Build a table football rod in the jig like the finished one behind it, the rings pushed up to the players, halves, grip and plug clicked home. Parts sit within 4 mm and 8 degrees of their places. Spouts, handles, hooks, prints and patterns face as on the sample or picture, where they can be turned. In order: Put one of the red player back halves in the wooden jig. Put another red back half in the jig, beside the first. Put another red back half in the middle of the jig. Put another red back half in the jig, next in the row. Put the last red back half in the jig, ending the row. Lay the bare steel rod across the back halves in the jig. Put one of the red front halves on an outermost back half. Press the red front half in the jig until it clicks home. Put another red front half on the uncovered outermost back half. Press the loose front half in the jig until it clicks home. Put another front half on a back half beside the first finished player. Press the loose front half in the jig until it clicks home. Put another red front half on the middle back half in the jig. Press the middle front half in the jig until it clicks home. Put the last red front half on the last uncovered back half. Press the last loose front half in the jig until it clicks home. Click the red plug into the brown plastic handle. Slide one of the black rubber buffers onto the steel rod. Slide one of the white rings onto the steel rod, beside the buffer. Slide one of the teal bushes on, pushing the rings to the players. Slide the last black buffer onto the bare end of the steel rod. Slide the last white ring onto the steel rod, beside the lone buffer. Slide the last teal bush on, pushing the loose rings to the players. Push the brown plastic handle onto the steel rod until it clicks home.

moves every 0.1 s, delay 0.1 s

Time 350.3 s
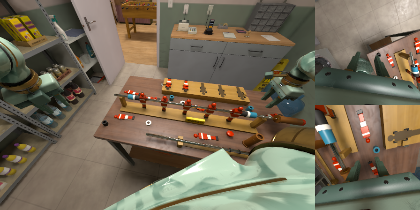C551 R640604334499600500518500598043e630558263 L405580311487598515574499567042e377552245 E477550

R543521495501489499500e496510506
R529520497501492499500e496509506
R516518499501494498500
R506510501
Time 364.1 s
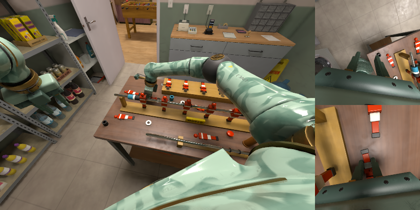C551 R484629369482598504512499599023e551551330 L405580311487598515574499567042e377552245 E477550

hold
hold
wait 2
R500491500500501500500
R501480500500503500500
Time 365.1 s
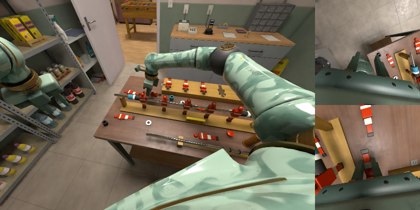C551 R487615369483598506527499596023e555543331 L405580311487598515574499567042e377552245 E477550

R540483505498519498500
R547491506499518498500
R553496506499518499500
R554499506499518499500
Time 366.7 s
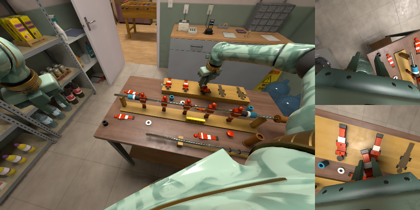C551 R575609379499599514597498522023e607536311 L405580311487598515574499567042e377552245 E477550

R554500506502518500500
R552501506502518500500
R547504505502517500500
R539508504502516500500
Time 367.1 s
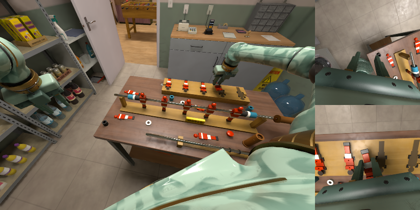C551 R597610382503599517600498495023e613537305 L405580311487598515574499567042e377552245 E477550

R526510503502512500500
R514511502501508500500
R505507500
hold
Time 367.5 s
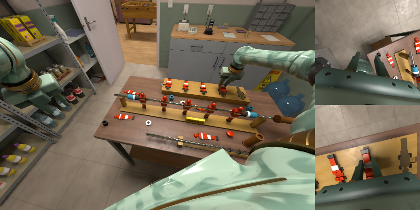C551 R607614383505598518598499479023e613538305 L405580311487598515574499567042e377552245 E477550

hold
hold
R500499500
hold
hold
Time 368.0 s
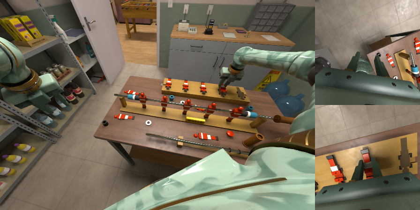C551 R607614383505598518598499479023e613539305 L405580311487598515574499567042e377552245 E477550

hold
R501504501502501500500
R502508503503501500500
R501507502
R500504501
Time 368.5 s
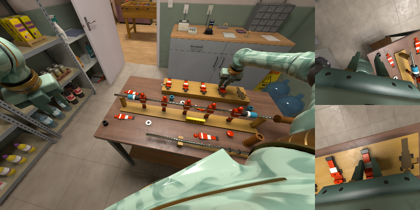C551 R608616384505598520598499479023e613539305 L405580311487598515574499567042e377552245 E477550

R500502500
hold
hold
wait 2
R501500499500499501500
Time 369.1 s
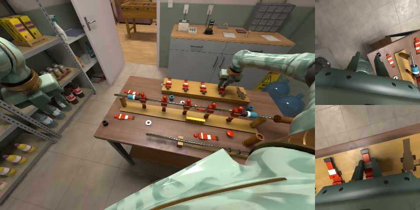C551 R608617384505598520598499479023e613540305 L405580311487598515574499567042e377552245 E477550

R501502499
R500503499
R500503500
R500503500
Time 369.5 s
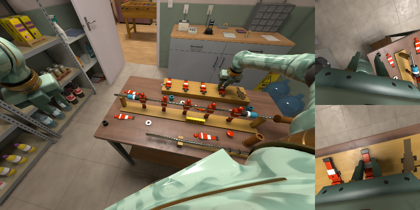C551 R608618384504598521598500479023e613540305 L405580311487598515574499567042e377552245 E477550

R500501501
R500501501501500500500
R500501502501500500512
hold
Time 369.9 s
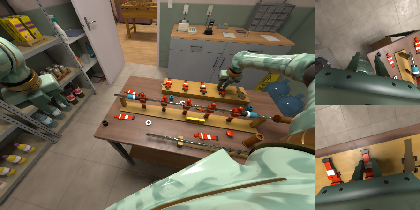C551 R608619384504598520598500479023e612540306 L405580311487598515574499567042e377552245 E477550

hold
hold
hold
hold
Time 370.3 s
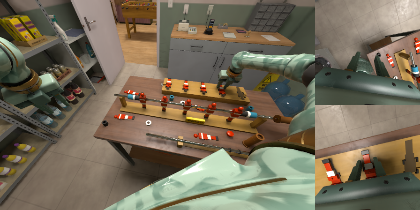C551 R608619385504598521598500480035e612540306 L405580311487598515574499567042e377552245 E477550

hold
R501490500
R500480499500499500500
R496475496499493500500
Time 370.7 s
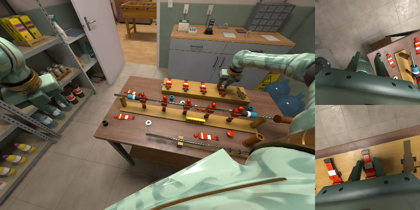C551 R608616385504598521598500480035e613540305 L405580311487598515574499567042e377552245 E477550

R492476494499487500509
R486482490498484500500
R480489486498482499500
R476493483498481499500
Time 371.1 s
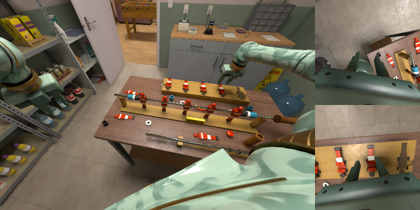C551 R603608382501598519600500499044e616538302 L405580311487598515574499567042e377552245 E477550

R474496482498481500500
R473498481498481500500
R472499480498481500500
R471499480499481501500
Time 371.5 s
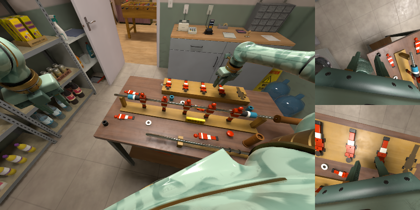C551 R592606374497599517596499527044e618538298 L405580311487598515574499567042e377552245 E477550

R471499480499481501500
R471499480499481501500
R472499480499481501500
R472499480500481501500
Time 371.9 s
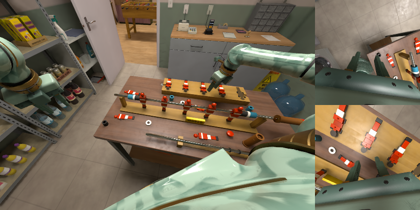C551 R580606366491599514585500553044e620538296 L405580311487598515574499567042e377552245 E477550

R472499480500481501500
R472500480500481501500e499497503
R473501481500481501500
R476503484500482501500
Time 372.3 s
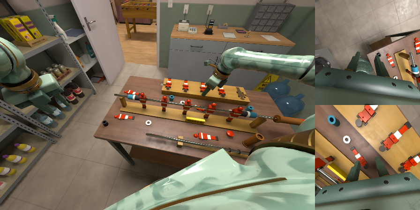C551 R567606357487598511566500575044e620539296 L405580311487598515574499567042e377552245 E477550

R480506486500484501500
R486506490501488502500
R493506494501491501500
R498504498
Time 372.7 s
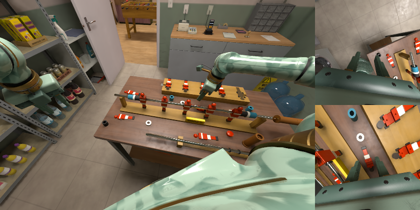C551 R560609352483598509548500587044e619538298 L405580311487598515574499567042e377552245 E477550

hold
hold
hold
hold
R499509499500498500500
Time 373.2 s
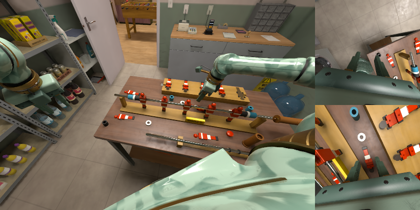C551 R560610352483598509546500589044e619539298 L405580311487598515574499567042e377552245 E477550

R497520499499496500500
R496528498499495500500
R496531498500495500500e492502511
R498529499
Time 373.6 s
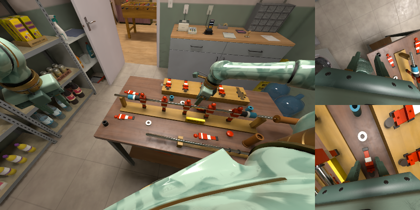C551 R558619352483598507541501591044e617540300 L405580311487598515574499567042e377552245 E477550

R500523500
R501517499
R500511499
hold
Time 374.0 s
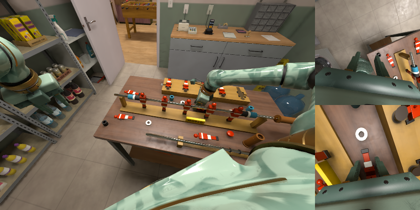C551 R558628352483598507540501592044e614540303 L405579311487598515574499567042e377552245 E477550

R500501499
hold
R500499500500500500471
R500499500
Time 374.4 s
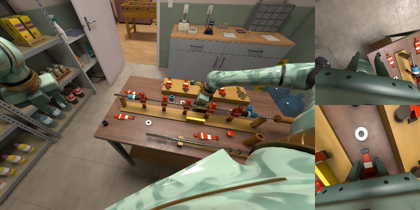C551 R558629351483598507540500592044e614541304 L405580311487598515574499567042e377552245 E477550

hold
hold
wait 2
R501491500500501500490
R501482500500503500500
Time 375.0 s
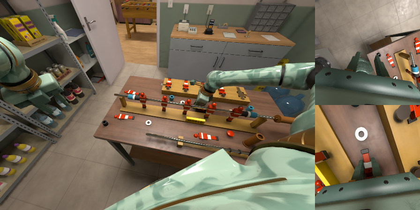C551 R558628352483598507540500592023e614541304 L405580311487598515574499567042e377552245 E477550

R502472500499507500500
R505467501499512499500
R512469504499516499500
R519474507499518499500
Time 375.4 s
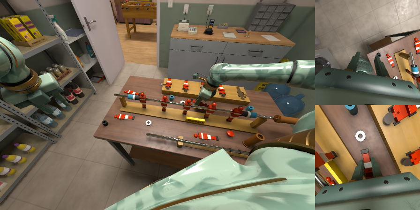C551 R559618352484598508549501587022e617539300 L405580311487598515574499567042e377552245 E477550

R527481509498518498500
R534487511499518498500
R539493513499518499500
R542498514500518499500
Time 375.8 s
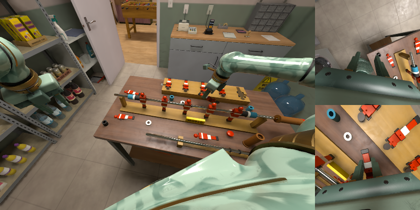C551 R570609356488599510571501571022e621539295 L405580311487598515574499567042e377552245 E477550

R544500515500518499500
R545500515500517499500
R544500515500517499500
R544499515501518499500
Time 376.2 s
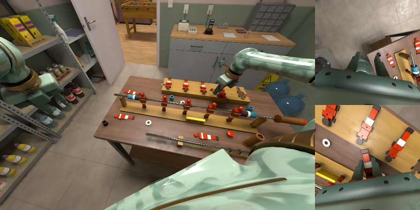C551 R589609362492599512587501550022e623539291 L405580311487598515574499567042e377552245 E477550

R545499515501518499500
R545500515501518499500
R545500515501518499500
R544500515502518499500
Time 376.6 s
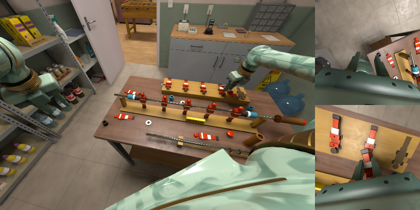C551 R608609368496599514597501524022e623540291 L405580311487598515574499567042e377552245 E477550

R543500515502518499500
R541502514502518500500
R536505513502517500500e491498515
R529509510502515499500e490498515
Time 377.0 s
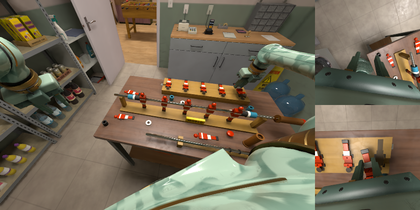C551 R627609374500599517600501498022e621540295 L405580311487598515574499567042e377552245 E477550

R519509507502511499500
R510510503501507499500
R504506501501504500500
hold
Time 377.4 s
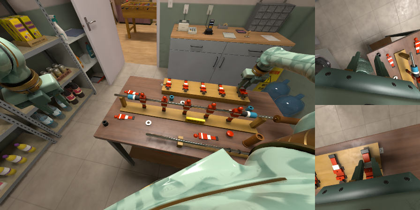C551 R636614377503598518598501480022e617540300 L405580311487598515574499567042e377552245 E477550

hold
R499499500
hold
hold
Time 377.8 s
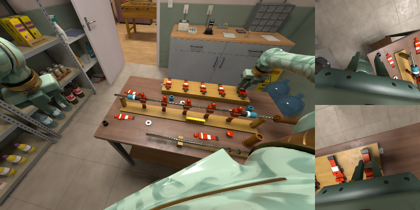C551 R636614378503598519598501479022e617540300 L405580311487598515574499567042e377552245 E477550

hold
R500504500
R501508501501499499500
R501508501
R500505500
